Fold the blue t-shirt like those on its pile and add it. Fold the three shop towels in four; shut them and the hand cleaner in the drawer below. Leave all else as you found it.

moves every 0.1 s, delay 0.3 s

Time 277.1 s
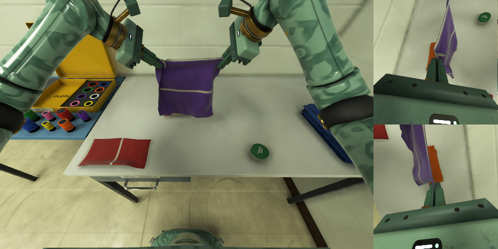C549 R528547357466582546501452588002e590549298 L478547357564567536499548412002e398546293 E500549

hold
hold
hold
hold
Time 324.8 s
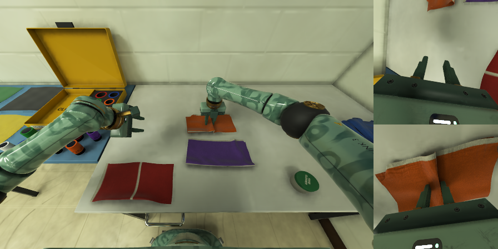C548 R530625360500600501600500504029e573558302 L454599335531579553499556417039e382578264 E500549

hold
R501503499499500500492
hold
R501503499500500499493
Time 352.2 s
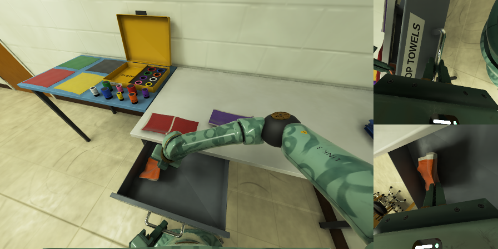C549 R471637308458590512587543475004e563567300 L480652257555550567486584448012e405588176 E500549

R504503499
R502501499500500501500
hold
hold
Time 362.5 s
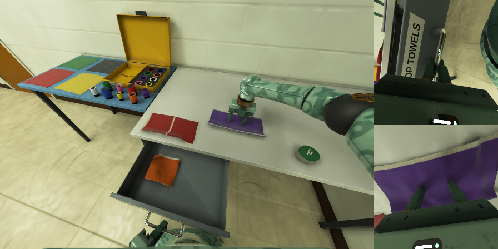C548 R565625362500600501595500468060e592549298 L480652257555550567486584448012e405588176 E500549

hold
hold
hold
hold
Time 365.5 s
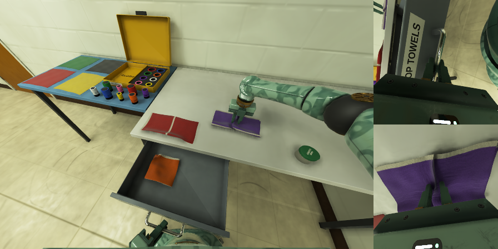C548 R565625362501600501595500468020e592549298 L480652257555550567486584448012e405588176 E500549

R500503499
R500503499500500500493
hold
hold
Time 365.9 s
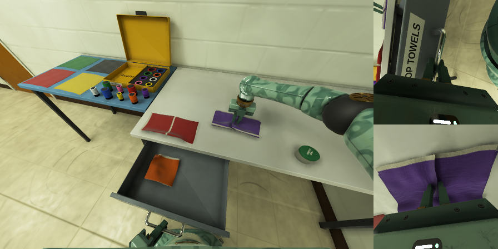C548 R565625362501600500595499468014e591549298 L480652257555550567486584448012e405588176 E500549

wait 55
R500497500
R499493499
R499486499
R499480499500500501495
R500477500
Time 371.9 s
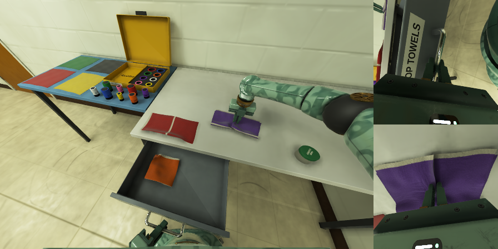C548 R565624362501600500595499468005e592548298 L480652257555550567486584448012e405588176 E500549

R500478500
R500477500
R499477499500500500500
R499477499
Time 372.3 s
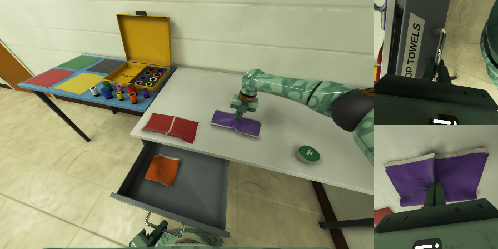C548 R565616362500600500595500468002e594544297 L480652257555550567486584448012e405588176 E500549

R500478498
R499478497
R499478497
R498478497
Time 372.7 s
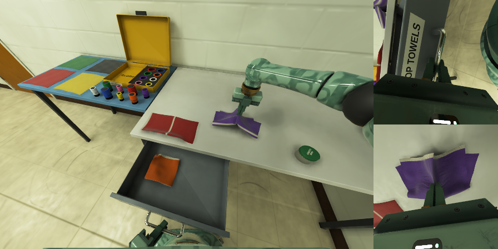C548 R565607361500600500595501468002e596539297 L480652257555550567486584448012e405588176 E500549

R499478498
R499478497
R499477497
R499478497
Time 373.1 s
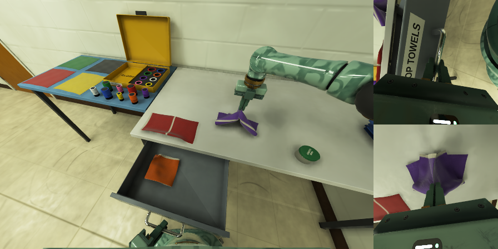C548 R564598360500600500595500468002e597534296 L480652257555550567486584448012e405588176 E500549

R499479498
R498483498
R499487498
R499493498
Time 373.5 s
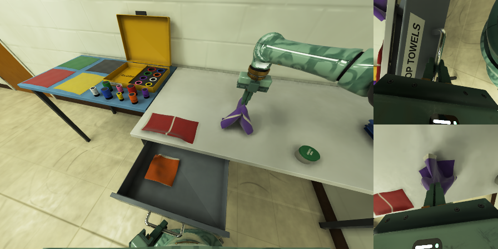C548 R564588359500600500595500468002e598529295 L480652257555550567486584448012e405588176 E500549

hold
R500499500
hold
hold
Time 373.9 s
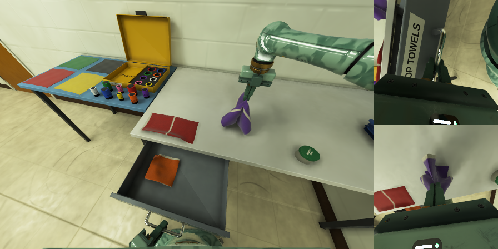C548 R564584358500600500595500468002e598528295 L480652257555550567486584448012e405588176 E500549

hold
hold
hold
hold
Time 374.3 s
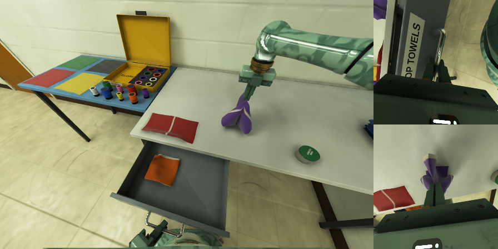C548 R564584358500600500595500468002e598528295 L480652257555550567486584448012e405588176 E500549

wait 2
R500500500
R500502499
R500504499
R500506499
R500508499
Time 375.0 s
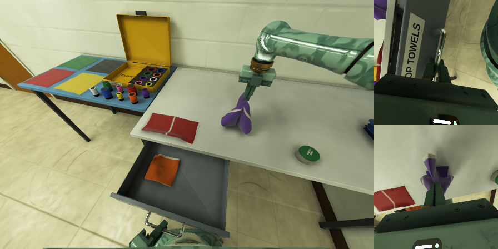C548 R564584358500600500595500468002e598528295 L480652257555550567486584448012e405588176 E500549

R500509498e501501500
R500509498
R500509498
R500509498
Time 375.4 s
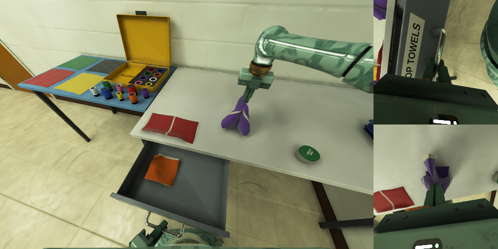C548 R564588358500600500595500468002e598529294 L480652257555550567486584448012e405588176 E500549

R500509498
R500509498500501500500
R500507499
R500505499
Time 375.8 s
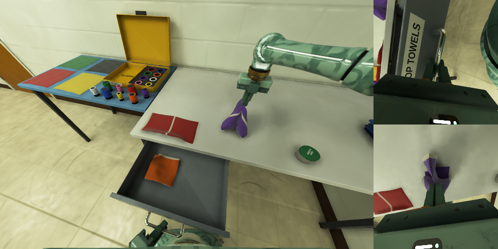C548 R564591357500600500595500468002e599530294 L480652257555550567486584448012e405588176 E500549

hold
hold
hold
hold
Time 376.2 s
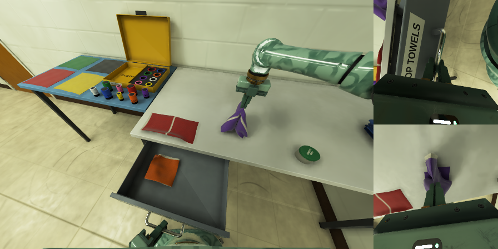C548 R564594357500600500595500467002e599531294 L480652257555550567486584448012e405588176 E500549

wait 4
R500500500
R500503500
R500506499
R500509498
R500512498
R500513499500499499500
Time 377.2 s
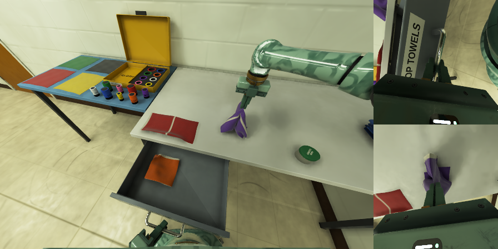C548 R564595357500600500595500467002e599532294 L480652257555550567486584448012e405588176 E500549

R500514499
R499514499
R500513499
R500510498
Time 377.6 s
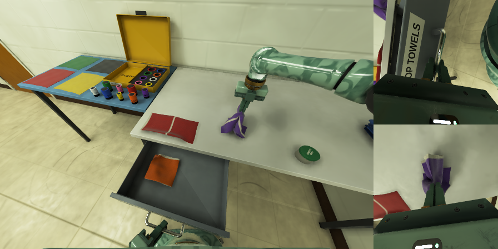C548 R564601356501600500595499468002e599535295 L480652257555550567486584448012e405588176 E500549

R500508499
hold
hold
hold
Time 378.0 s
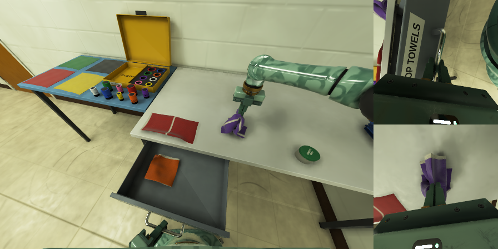C548 R564605356501600500595499468002e599537295 L480652257555550567486584448012e405588176 E500549

hold
R501501503501500500500
R502502507503500500500
R503504512504500499500
R504504515505500499500
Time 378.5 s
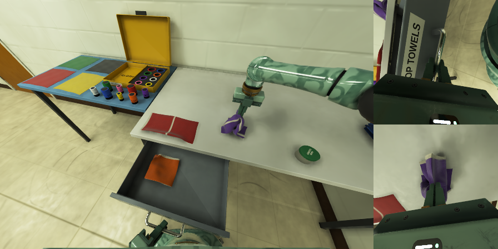C548 R564606357501600500595500468002e599538295 L480652257555550567486584448012e405588176 E500549

R504505517505500499500
R505505517505500499500
R505507516505500499500
R504510514504500499500
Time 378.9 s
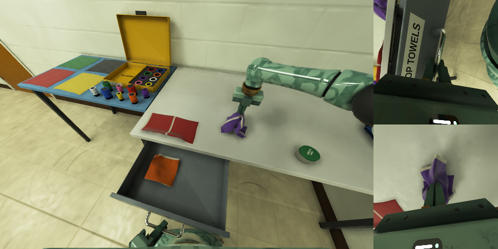C548 R565608362501600506595501468002e597540296 L480652257555550567486584448012e405588176 E500549

R503511513503500499500
R503511513503500499500
R504511513
R504510512502500499500
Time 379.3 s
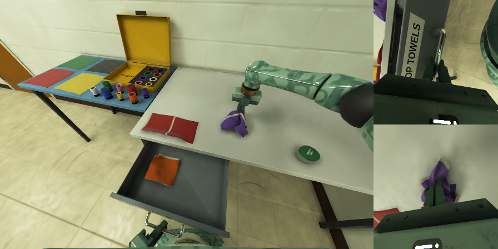C548 R567612369503599511595501468002e594543297 L480652257555550567486584448012e405588176 E500549

R503509510502500499500
R502506507
R500503503501500500500
R500501501
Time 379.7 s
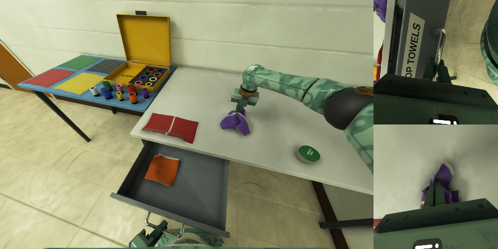C548 R569616374504599514595501468002e589546299 L480652257555550567486584448012e405588176 E500549

hold
hold
hold
R500495498
R499490495499500500500
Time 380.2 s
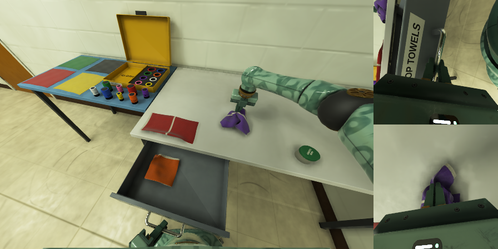C548 R569617375504599514595501468002e588547299 L480652257555550567486584448012e405588176 E500549

R498486493498500501500
R497483491497500501500
R497480490497500501500
R497480489496500501500e505485498
R497481489496500501500
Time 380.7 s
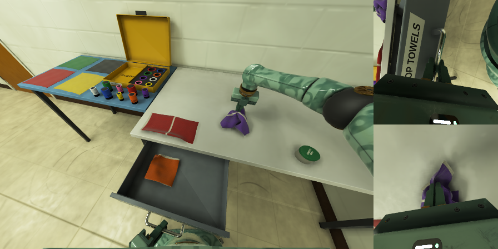C548 R568613373503599513595501468002e591544299 L480652257555550567486584448012e405588176 E500549

R497482488496500501500
R496484487497500501500
R495484485497500501500
R496485484497501501500
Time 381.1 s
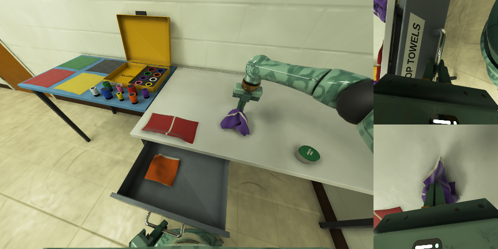C548 R567605368502600508595501468002e594539298 L480652257555550567486584448012e405588176 E500549

R496485484497500501500
R496486484496500501500
R495486484496500500500
R495490483
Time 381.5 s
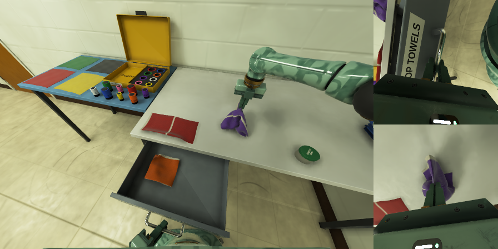C548 R565599362501600505595501468002e598535295 L480652257555550567486584448012e405588176 E500549

R495495481498500501500
R495500480
R494503480
R494504480
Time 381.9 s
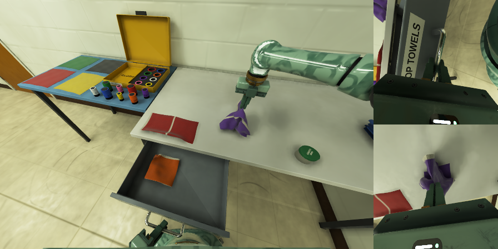C548 R563594355501600501595500468002e601532293 L480652257555550567486584448012e405588176 E500549

R494504479
R494504480
R495504480
R495506481
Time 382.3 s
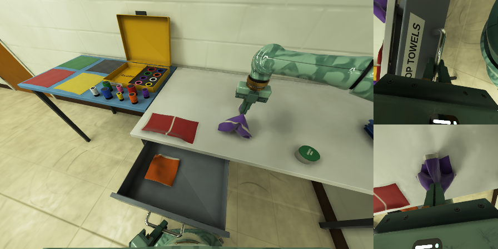C548 R561595347500600500595500468002e606531290 L480652257555550567486584448012e405588176 E500549

R495509481
R495512482
R495512483
R495513483
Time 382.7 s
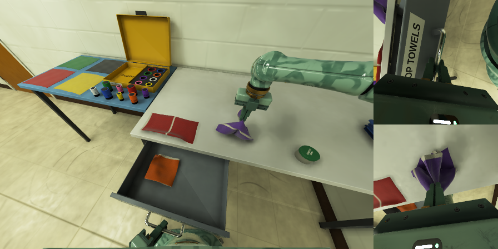C548 R559598339500600500595500468002e609532288 L480652257555550567486584448012e405588176 E500549

R495512484
R496510487
R498507490
R499504495
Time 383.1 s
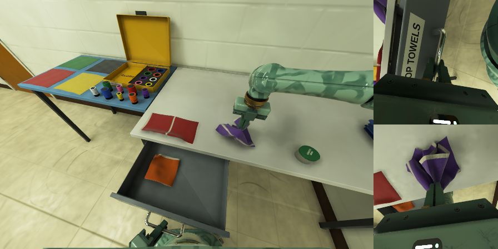C548 R556603332500600500595500468002e611534286 L480652257555550567486584448012e405588176 E500549

R499501498
hold
hold
hold
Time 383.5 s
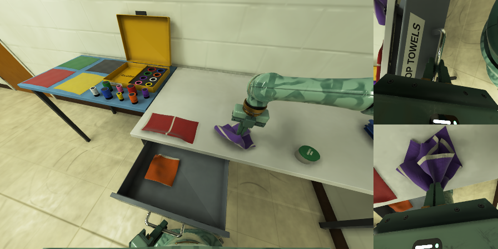C548 R556606329500600500595500468002e611535286 L480652257555550567486584448012e405588176 E500549

R500502499
R500505499
R500508498
R500510497
R499512497
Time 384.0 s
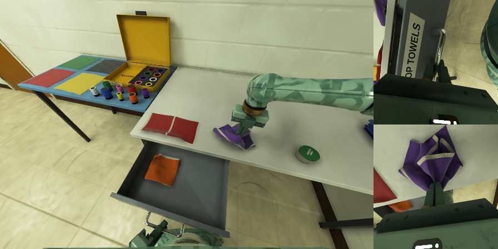C548 R555607328500600500595500468002e611535286 L480652257555550567486584448012e405588176 E500549

R499511497
R499509497
R500507498501500499500
hold
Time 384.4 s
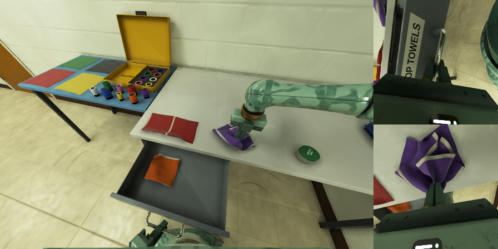C548 R555611327500600500595500468002e611538286 L480652257555550567486584448012e405588176 E500549

hold
hold
hold
R500500499500500500510
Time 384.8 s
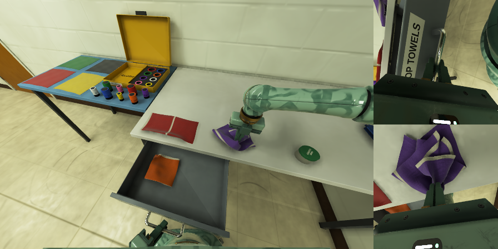C548 R555613327501600501595500468002e611539286 L480652257555550567486584448012e405588176 E500549

R500500499500500500508
hold
R500499500500500500497
R500499500500500500495
R500499500500500500503
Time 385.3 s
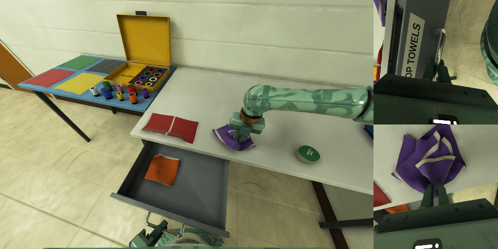C548 R555613327501600501595500468010e611539286 L480652257555550567486584448012e405588176 E500549

R500500500
hold
R500500500500500500511
hold
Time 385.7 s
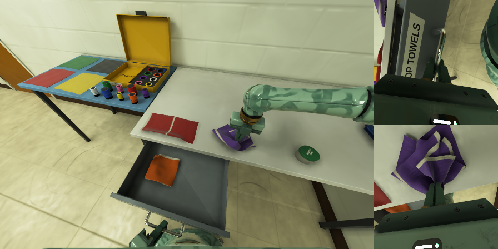C548 R555613327501600501595500468009e611538286 L480652257555550567486584448012e405588176 E500549

hold
hold
hold
hold
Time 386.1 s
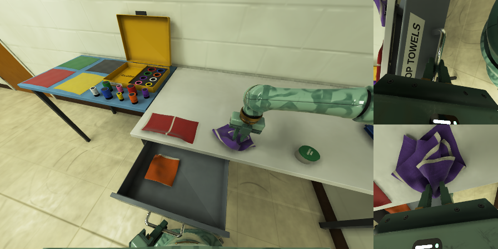C548 R555613327501600501595500468020e611539286 L480652257555550567486584448012e405588176 E500549

R500490499500500500503
R502480499499499501506
R504474499499497501500
R507475499500493501500
R510482499501489501500
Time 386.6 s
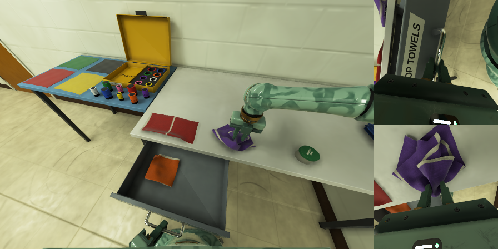C548 R556609327500600500595500468026e612537285 L480652257555550567486584448012e405588176 E500549

R512489499501486501504
R512494500501484501500
R512494500501484501503
R512494500501484501500
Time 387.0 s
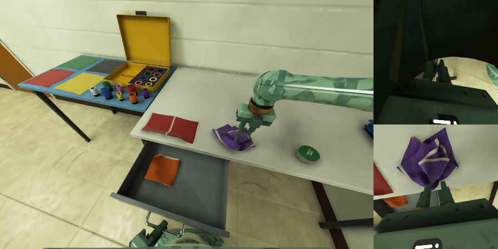C548 R559602326498600501598502482030e616534282 L480652257555550567486584448012e405588176 E500549

R512494499501484501500
R512495499501484501500
R512494499501485501505
R512494500501484501500
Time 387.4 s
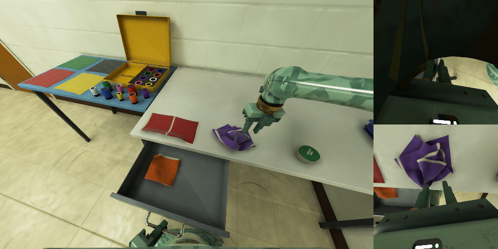C548 R564599326496600502600504506033e620535277 L480652257555550567486584448012e405588176 E500549

R513494500501484501500
R512494500501484501500
R512494499501484501505
R512494499501484501500
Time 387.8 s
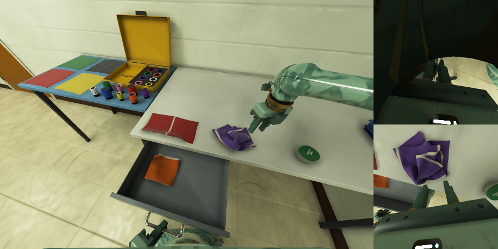C548 R569597326494600503596505529038e623536273 L480652257555550567486584448012e405588176 E500549

R513494499501484501500
R512494499501485501500
R511495500501485501500
R509498500502484501500
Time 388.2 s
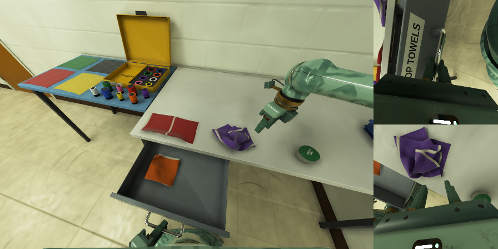C548 R575595326492600503586506550043e626537269 L480652257555550567486584448012e405588176 E500549

R507502501502484501500
R506504502503484502500
R505504502503485502500
R505504502503485502500
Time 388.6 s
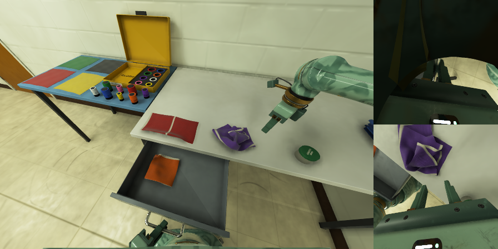C548 R579594326489599503573506569043e627538267 L480652257555550567486584448012e405588176 E500549

R505504502503485501500
R505504501503484501500e503500495
R505504501503484502500
R505504502503485502500
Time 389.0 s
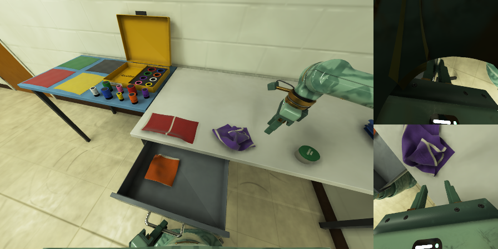C548 R581596327486599504555504583043e629540265 L480652257555550567486584448012e405588176 E500549

R505504502503485502500
R504503501502488501500
R503502500502491501500
hold
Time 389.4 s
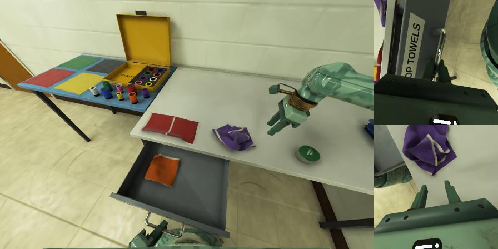C548 R583597328482598505535501594043e629540263 L480652257555550567486584448012e405588176 E500549

hold
R500500500500500500500
hold
hold
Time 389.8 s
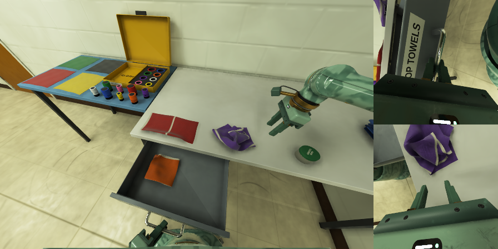C548 R584598328481598505527500596043e630541262 L480652257555550567486584448012e405588176 E500549

L500500500500500500510
L500500500500500500506
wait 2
L500499500500500500518
hold
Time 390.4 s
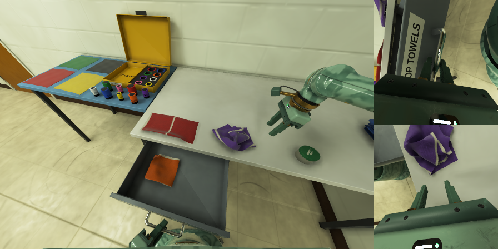C548 R584598328481598505527500596043e630541262 L480652257555551567486584448018e405588176 E500549

hold
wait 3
L495495493
R500499500500499500497 L489489487
L481479489503500499500
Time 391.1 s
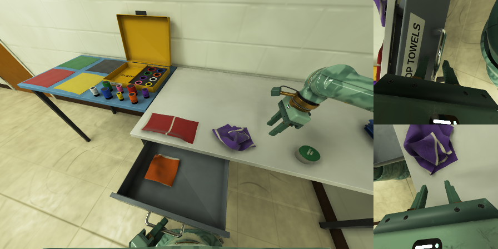C548 R584598328481598505527500596043e630541262 L480652257555551567486584448036e405588176 E500549

L475470496506499498500
L470468504508499498500
L467469509509499498500
L463473514510499498500
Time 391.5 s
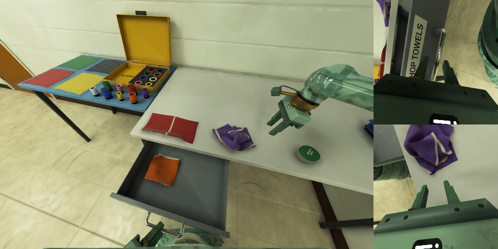C548 R584598328481598505526500596040e630541262 L474646253555548568487585450036e403578169 E500549

L461476516511499498500
L460477516511499498500
L461477516510499497500
L470479517507502497500
